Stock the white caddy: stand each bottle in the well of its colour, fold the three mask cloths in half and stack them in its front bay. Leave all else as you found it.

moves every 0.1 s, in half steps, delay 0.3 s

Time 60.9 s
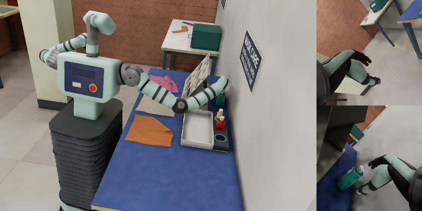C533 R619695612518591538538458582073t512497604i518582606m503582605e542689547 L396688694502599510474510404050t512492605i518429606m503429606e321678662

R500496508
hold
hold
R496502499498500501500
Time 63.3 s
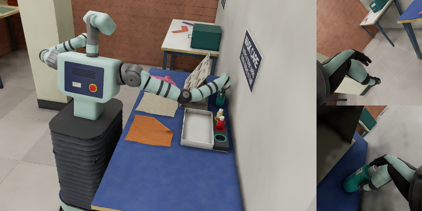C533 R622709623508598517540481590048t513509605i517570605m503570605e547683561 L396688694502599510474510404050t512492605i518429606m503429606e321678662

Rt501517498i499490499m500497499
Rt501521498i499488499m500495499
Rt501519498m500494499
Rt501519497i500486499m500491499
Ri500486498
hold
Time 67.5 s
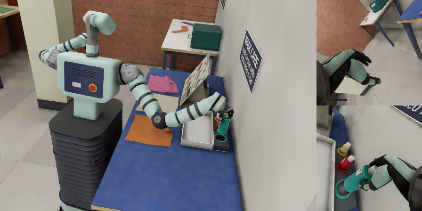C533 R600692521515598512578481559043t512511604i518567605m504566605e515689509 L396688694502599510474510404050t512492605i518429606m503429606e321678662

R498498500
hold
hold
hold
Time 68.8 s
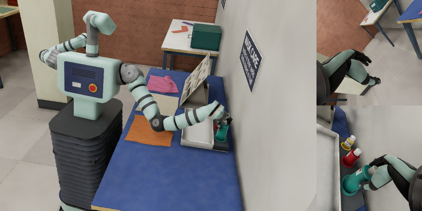C533 R600702521514598512578481559043t512511604i518567605m504566605e513695511 L396688694502599510474510404050t512492605i518429606m503429606e321678662

R498510500
R498506500
R496502499
hold
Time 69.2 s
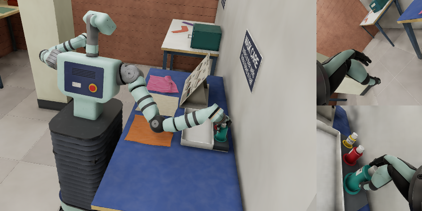C533 R600706521514598512578481559043t512511604i518567605m504566605e513697512 L396688694502599510474510404050t512492605i518429606m503429606e321678662

hold
R499496498
hold
Rt501510499i500494499m500496499
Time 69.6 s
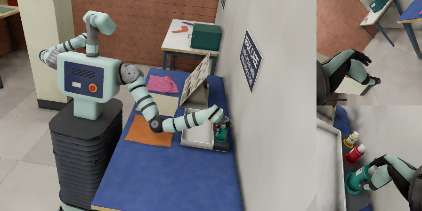C533 R600707521515598512578481559043t512511604i518567605m504566605e512698513 L396688694502599510474510404050t512492605i518429606m503429606e321678662

Rt499500500i500499500m500499500
Rt500499500i500501500m500501500
Rt500499500i500502500m500502500
Rt500499500i500502500m500502500
Rt500498500i500503500m500503500
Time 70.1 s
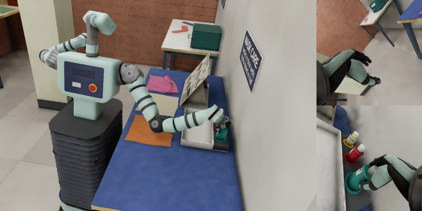C533 R600707521514598512578481559044t512510604i518568605m504567605e512698513 L396688694502599510474510404050t512492605i518429606m503429606e321678662

Rt500492500i500508500m500509500
Rt500492500i500509500m500509500
Ri500506500
R498498500
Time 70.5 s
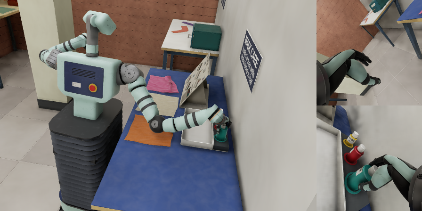C533 R600707521514598512578481559049t512508605i518570605m504569605e512698513 L396688694502599510474510404050t512492605i518429606m503429606e321678662

R498494500
R498484500
R499468498
R497452497
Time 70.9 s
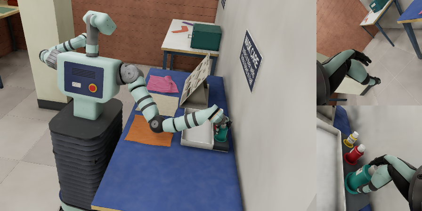C533 R600707521514598512578481559065t512500605i518578605m504578605e512698513 L396688694502599510474510404050t512492605i518429606m503429606e321678662

R496440499
R498438500e509468486
R499448498e510474492
R498464500
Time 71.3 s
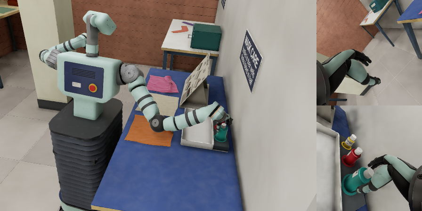C533 R600701521514598511578482559065t512500605i518578605m504578605e513694511 L396688694502599510474510404050t512492605i518429606m503429606e321678662

R498476500
hold
hold
hold
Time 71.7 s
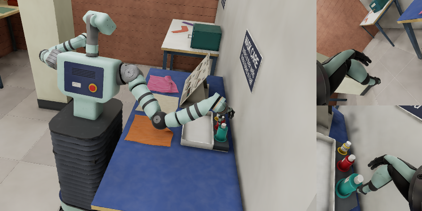C533 R600691521514598511578482559065t512500605i518578605m504578605e515688508 L396688694502599510474510404050t512492605i518429606m503429606e321678662

B500500498
B499501494
B498502487
B497502479
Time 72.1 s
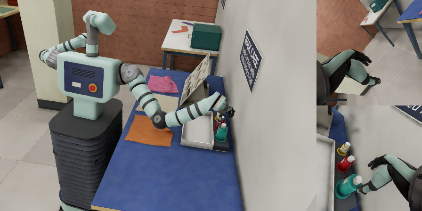C533 R600690521515598512578481559065t512500605i518578605m504578605e515687508 L396688694502599510474510404050t512492605i518429606m503429606e321678662

B496503472
B495504466
B495505460
B494505453
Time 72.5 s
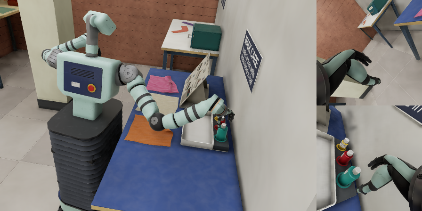C533 R596690511515598511581481555065t512500605i518578605m504578605e512687503 L402688694503599510469510405050t512492605i518429606m503429606e324678665

B493506447
B492507442
B492508437
B491508433
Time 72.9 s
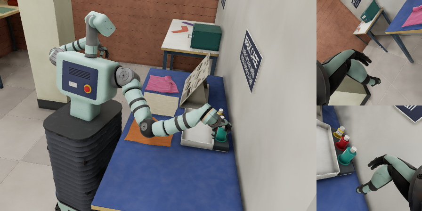C533 R585690486516598509588481544065t512500605i518578605m504578605e501688490 L416688693504599509457510410050t512492605i518429606m503429606e334678673

B491508429
B491509426
B490510423
B489510420
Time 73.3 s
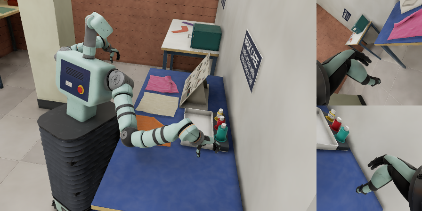C533 R561690451518598505595481526065t512500605i518578605m504578605e481687472 L437688687506599508440510421050t512492605i518429606m503429606e352678684

B489510419
B490510418
B490510418
B490510418
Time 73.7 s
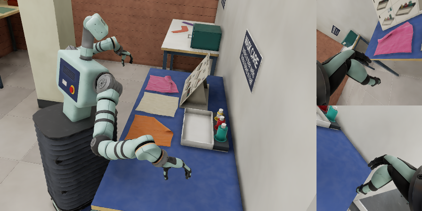C533 R524690416519598501598481502065t512500605i518578605m504578605e451687456 L460688675508599507423510437050t512492605i518429606m503429606e377678692

B489509418
B489509420
B490510422
B491509425
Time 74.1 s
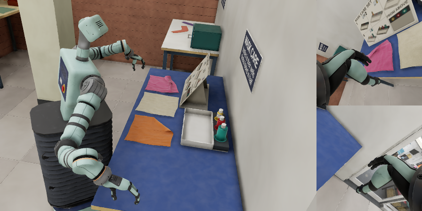C533 R477690390518598496596481477065t512500605i518578605m504578605e417688447 L481688657509599505409510459050t512492605i518429606m503429606e404678694

B491508428
B491508432
B491508436
B492507441
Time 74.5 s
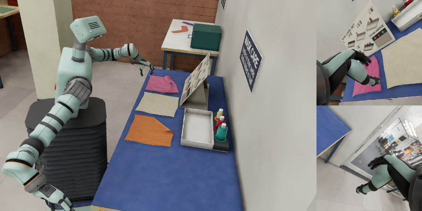C533 R428690376517598492588481455065t512500605i518578605m504578605e383688446 L495688635510599502402510481050t512492605i518429606m503429606e430678690

B493507446
B494506452
R500496502 B495505458
B495504464
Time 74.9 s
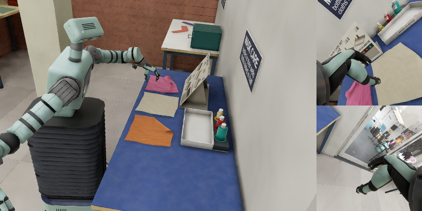C533 R387690375515598489577481439066t512500605i518578605m504578605e356688452 L503688615510599500401510501050t512492605i518429606m503429606e450678681

B496503471
B497502478
B498502484
B499501491
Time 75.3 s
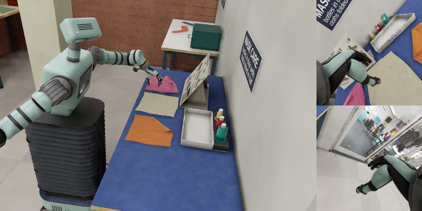C533 R361690378513598487569481430066t512500605i518578605m504578605e338688459 L506688602510599499401510513050t512492605i518429606m503429606e463678673

hold
hold
hold
hold
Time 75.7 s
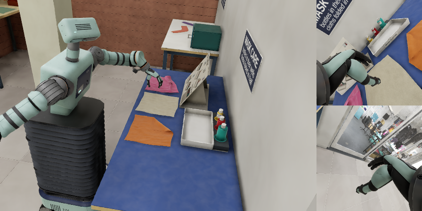C533 R353690379513598487566481427066t512500605i518578605m504578605e332688462 L506688598510599499402510517050t512492605i518429606m503429606e467678670

hold
hold
hold
Lm500501500
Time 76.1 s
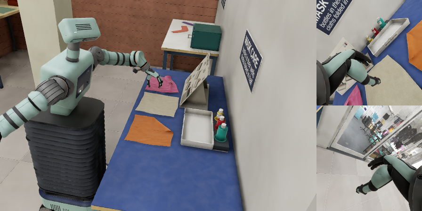C533 R353690379513598487566481427066t512500605i518578605m504578605e332687462 L506688598510599499402510517050t512492605i518429606m503429606e467678670

Lt500504500i499495500m500508498
Lt500510500i497489500m501523486
Lt501515499i496484499m501530470
Lt500515498i496486498m502525461
Lt501510498
Lt500505499
Lm500501495
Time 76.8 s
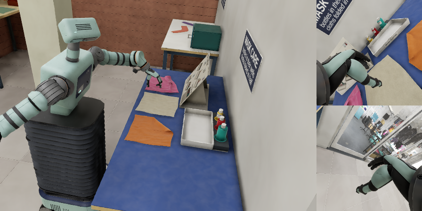C533 R353690379513598487566481427066t512500605i518578605m504578605e332687462 L506688598510599499402510517053t512500605i515419606m504451592e467678670

Lm500500498
Ri499500500
Rt500498500i498503500m500491499
Rt501494500i497507500m500473488
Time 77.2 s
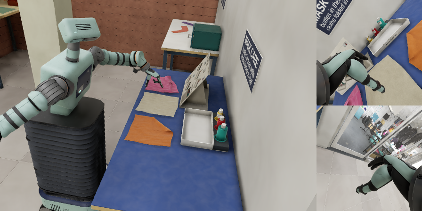C533 R353690379513598487566481427066t512500605i518578605m504578605e332687462 L506688598510599499402510517061t513511603i513411604m505464563e467678670

Rt501491499i496509499m501461468
Rt500492499i496507499m502469462
Rt500495499m502485469
Rm501496485
hold
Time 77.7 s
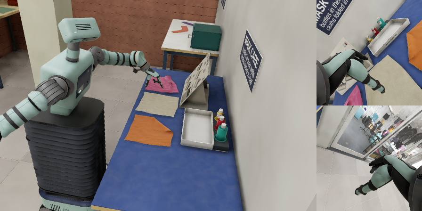C533 R353690379513598487566481427061t513495604i515585605m504552594e332687462 L506688598510599499402510517061t513510603i513411604m505463562e467678670

hold
R508496508500498500500m500500499 L498498501i500501500
R524498514t500502501i500501500 L496500499t500498501i500502501
R544500522500494500500 L495504497t500495502i500505502
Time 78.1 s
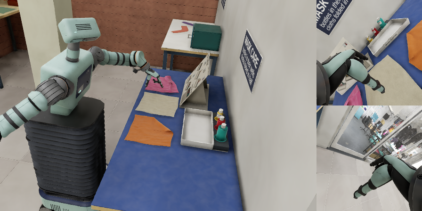C533 R353690379513598487566481427059t513490603i513587605m505537563e332687462 L506688598510599499402510517061t513510603i513411604m505463562e467678670

R565500531500492500500i500498501 L495506495500500502500t500498501i500503501
R581500539502490500500t500503501i500497501e506520508 L494508492t500498501
R590500545502488500500t500507502i500492502m500500498e510518502 L492510490498500501500t500497500i500502500
R596500547501488502500t500503500i500498500m499500500e510514500 L492510490t500495502i500503501
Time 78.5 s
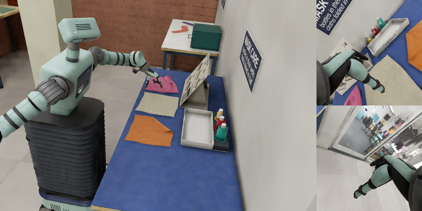C533 R359690382513598487568482429058t513491604i513587604m505537563e332689463 L506689597510599499402510517058t513509604i513413604m505463562e467678669

R596502547502488500500t500505501i500495501m500500499e511510496 L492510492498500501500t500498500i500499499
R596502547502486500500t500499499i500501499m500500501e514510491 L492510492t500498500i500498499
R596502547502486500500t500503499i500497499e518508486 L492510490498500501500t500493501i500503501m500500498
R596500547502488500500i500498499e521504480 L493510488t500497500i500500499m500499500
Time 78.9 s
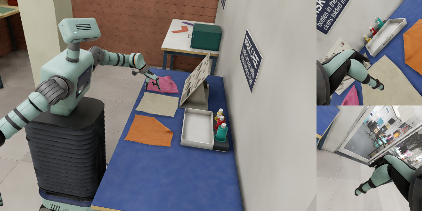C533 R378691391512599489574484434050t513496605i513581606m505537561e333693465 L505691595509600498402509517051t513505605i513419606m505463562e468680668

R596500547502488500500t500504501i500496501e524500477 L492510490500500502500t500497500m500500501
R596502547502488500500t500512501i500488501m500500498e529498472 L492510492t500499499m500500501
R596500547502488500500t500505500i500496500m500499500e532494466 L492510492498500501500t500499499i500501499
R596500547502486500500t500503500i500497500m500500499e537494463 L492510490t500498500i500504500
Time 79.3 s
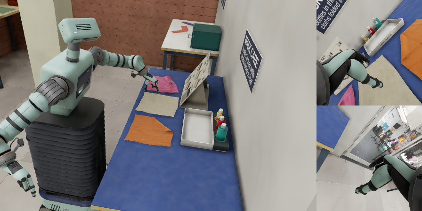C533 R400692401511599491580485441046t513499604i513579605m505537562e337694462 L503694592508600497402508517045t513500605i513422607m505463561e469682666

R596500547502486500500t500496499i500504499m500500501e544492461 L492510490t500496500i500504500
R596500547502488500500t500501499i500500499e548490460 L492510490500500502500t500496500i500505500
R596500547500488500500t500502500i500496500 L492510490i500504500
R596500547500488500500t500501500i500499500 L492510492498500501500t500497500i500504500
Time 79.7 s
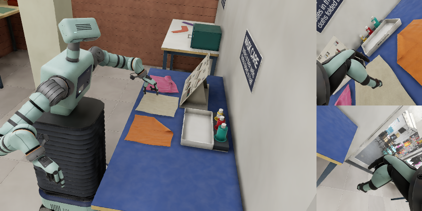C533 R421693411511599493585487449036t513506605i513572606m505536562e344693455 L502697590507600496402507517043t513498605i513422605m505463563e469684664

R594502546502488500500t500504500i500496500 L492510492t500497500i500504500
R589502551502488500500t500504500i500496500e566482464 L492510490498498501500t500497500i500504500
R579504559502488500500t500509500i500491500m500500498e564486472 L492510490t500497500i500504500
R564508570502490500500t500502500i500498500m500500501e550488479 L492512490500500502500t500497500
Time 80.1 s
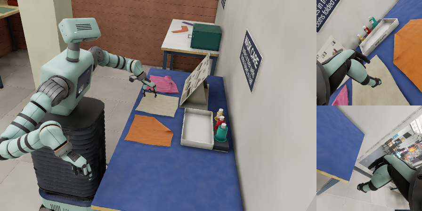C533 R443694421510599494589489457035t513506605i513571606m505537562e355690446 L501700587505600495402506516037t513494605i513427605m505463562e469686663

R551512583504492501500t500504500i500496500m500500501e543490483 L490512490t500497500i500504500
R536516592504492501500t500499500i500503500m500500501 L489512487497500503500t500491499i500510499m500500498
R528518599504492501500 L491512488t500499500i500502500m500501500
R526520602506492501500 L491514488498500501500i500497500m500500501
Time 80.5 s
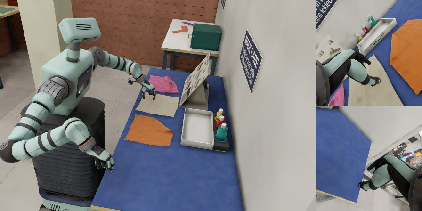C533 R460697433508600497593491464026t513512605i513565606m505537561e368685439 L499703585504600495401505516031t513491605i513432606m505463562e469688660

R526520602506492501500e556496490 L491514488498500501500m500500501
R524520602506492501500e567504495 L491512488
R526520602506492501500e576508499 L491512488500500502500
R526520602504492501500e585518507 L491514488497500503500
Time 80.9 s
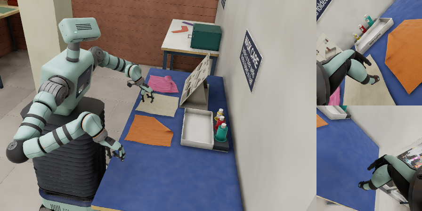C533 R468701455507600500595493469028t513511605i513567606m505537563e377682436 L497707581503600493401504515025t513487604i513436605m505464562e469691658

R526520602503492503500e591532517 L491512488
R526520602505492503500 L491512488
R526520602506492501500 L491514488498500501500
R524520602506492501500 L491514488
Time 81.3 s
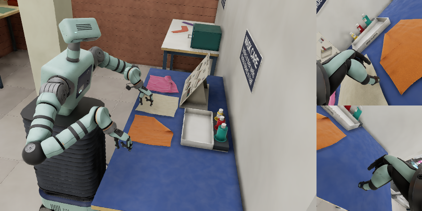C533 R474707477506600503597495475028t513511605i513568605m505537563e393684436 L496710578501600492401502515029t513489605i513432605m505463563e469693655

R524520600506492501500e581546558 L489512487500500502500
R522518591504492501500e570544559 L491510488500500502500
R517514578504494501500e555532554 L492508490498500501500
R512508554504496501500e536520539 L494506492
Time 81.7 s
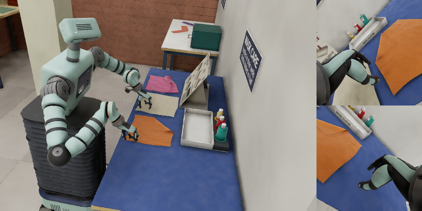C533 R480712499503600507598498480028t513511605i513568605m505537563e413692444 L494714575500600491401501515029t513489605i513432605m505463563e469696653

R506504534 L495502497
R500500516 L496500499
hold
hold
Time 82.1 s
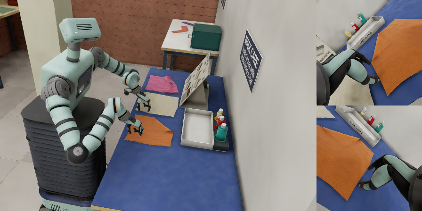C533 R484716516502600509599500484028t513511605i513568605m505537563e426699455 L493716573499600490401500515029t513489605i513432605m505463563e468698651

hold
hold
R498498500 L498496500
R499498498
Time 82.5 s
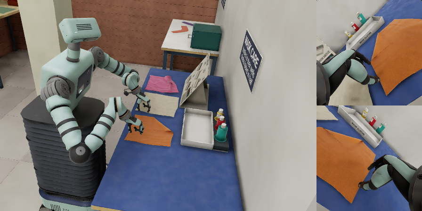C533 R484717518502600510599500485028t513511605i513568605m505537563e427700456 L492717572499599490401500515029t513489605i513432605m505463563e468699651

hold
hold
hold
R494502501 L494502501
R489510502 L490510500500500502500
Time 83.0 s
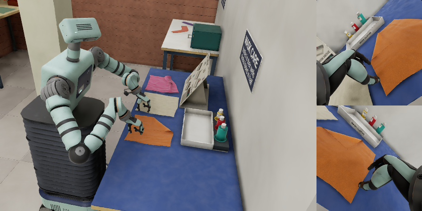C533 R484717518502599510599500485028t513511605i513568605m505537563e427700456 L492717572499599490401500515029t513489605i513432605m505463563e468699651

R483520502 L485520501
R479528503 L481528502
R479530503 L481530502500502500500
R483528502500500502500 L487528503
R491524502 L493524503
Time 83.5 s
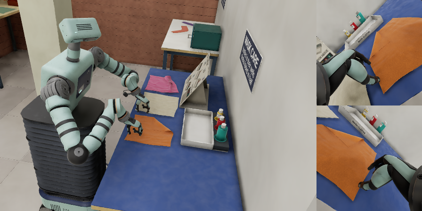C533 R483720518502600510599500485028t513511605i513568605m505537563e424702456 L491720572498599490401499515029t513489605i513432605m505463563e466700651

R498520501 L496520501
R498514501 L498512500
R498510500 L498510500
hold
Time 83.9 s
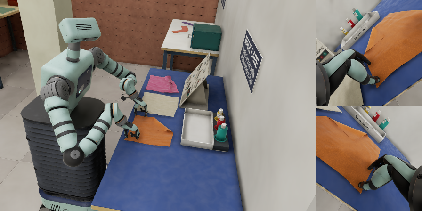C533 R479726518501600510599501485028t513511605i513568605m505537563e420705456 L488726573498599490401499516029t513489605i513432605m505463563e463704653

R500510500i500499500
Rt499499500
Li500501500
Ri500499500
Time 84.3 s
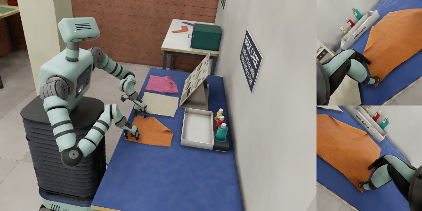C533 R479727518501600510599500485028t513512605i513568605m505537563e419705456 L488727573498599490401500516028t513488604i513432605m505463563e462704653

R500508500t499499500 L500508500
Rt500502500i500497500 Lt500497500i500503500
Rt500505500i500495500 Lt500495500i500505500
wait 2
Rt500501500i500499500 Lt500499500i500501500
Rt500513498i501487498m500500499 Lt501486498i501513498m500500499
Rt502526494i503475494m500500497 Lt502474494i503525494m500500497
Rt503535489i504466489 Lt503465490i504534490
R500506500t503535489i504471490m500500497 L500506500t503464489i503528490m500500497
Rt502526490i502484494m500500497 Lt503471489i502516493m500500497
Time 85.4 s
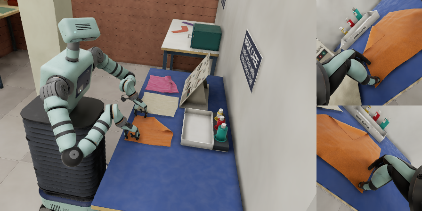C533 R479727518501600510599500485028t513511604i513568605m505537562e419706456 L488727573498599490401500516029t513489604i513433605m505463562e462704653

Rt502518493i502489496 Lt502481492i500510496
Rt502520492i502487495m500500497 Lt499513505i495487507m500500504
Rt502520491i502486493 Li497490506
Rt502521490i503484491m500500497 Li498493504
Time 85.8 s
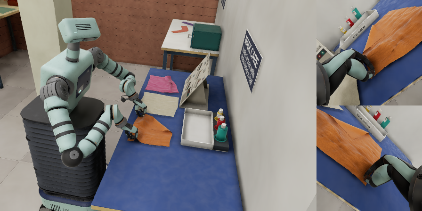C533 R479728518500600510599501485000t514534600i515541599m505537559e419706456 L488728572497599490401499516000t513466600i518460599m505463559e462705653

Rt502522489i503482490 Li499497503
R500498500t503523488m500500498 L500498500i499498502
Ri504481489m500501498 Li500499502
Rt503524487i504480488 Li500501501
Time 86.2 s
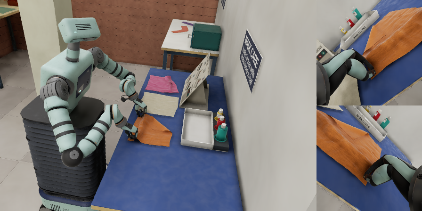C533 R479728518501600510599501485000t514535601i515541601m505537556e419706456 L488728572498599490401499516000t513469602i514455603m505463562e462704653

Li500502501
Li500502500
Ri504480488 Li500503499
Lt501490497i502510496m500500499
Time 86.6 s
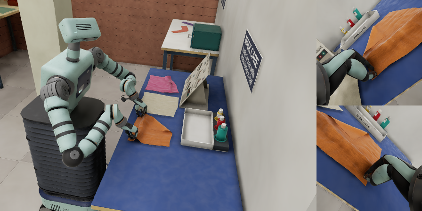C533 R479728519501600510599501485000t513535602i515541602m505538553e419706456 L488727572498599490401499516001t513474604i514457605m505463563e462704653

Rt504524487i504479487 Lt502478492i504520489m500500497
Lt504468485i506527481
Rt505524487 Lt504469485i505525482m500500497
Ri504479487 L500498500m500500497
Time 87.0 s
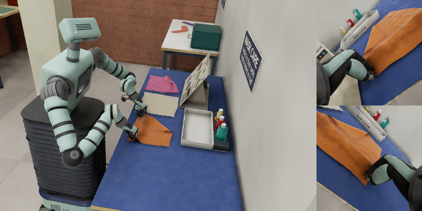C533 R479728519501600510599501485000t512536602i515541602m505538553e419706456 L488727573498599490401499516000t513474604i515462604m505463562e462704653

Lt507470485i505522483
Rt508517491i503486491 Lt507481491i503512490m500500497
Ri502490493 Lt506487494i502510492
Li502509493m500500498
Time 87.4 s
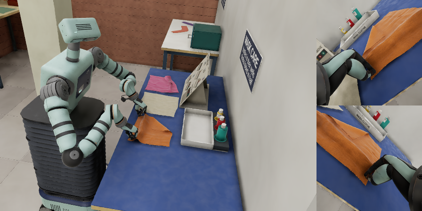C533 R479728518501600510599501485000t508543599i516534599m505538553e419706456 L488728572497599490401499516000t509459599i518476597m505463559e462704653

Rt507513493i502491494 Lt506491495i502508493m500500498
Rt504498500i499505502m500499502 Lt502504502i499494503m500501500
Rt502476506i497527508m500499503 Lt502527508i496469510m500501503
Rt500466507i496538508m500497507 Lt500537508i494452510
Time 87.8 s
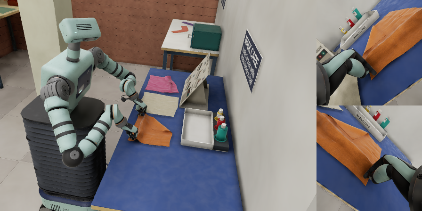C533 R479728518501600510599501485000t509547598i517531597m505538553e419706456 L488728572498599490401499516000t510451596i518476597m505462557e462704653

Rt501466506i497534507m500499507 Lt500534506m500500504
Rt505470504i498528503 Lt502528503i498469503m500500503
Rt506477501i499521500m500501503 Lt504515501i499481500
Rt505483499i499519499 Lt504507500i500487499
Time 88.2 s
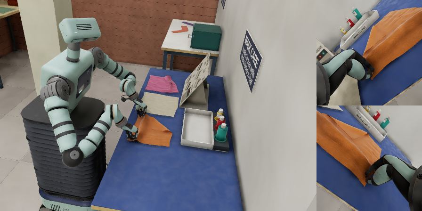C533 R479728518501600510599501485001t509529602i514551604m505536558e419706456 L488727572498599490401499516004t509473603i514451604m505463560e462704653

Rt501496500i499519499 Li500488499
Rt499503500i499516499 Lt501500500i500491499
Ri499514498
R500500500 L500496500i500498500
